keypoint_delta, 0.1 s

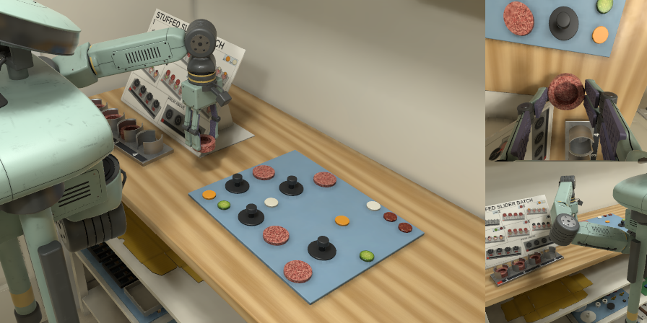R -79 653 1120, 1 100 0, -70 0 -71, 56. Base. Camera 757, 1 54 84, 100 -2 0

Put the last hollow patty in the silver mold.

R452499528497501497503501504 B500500500
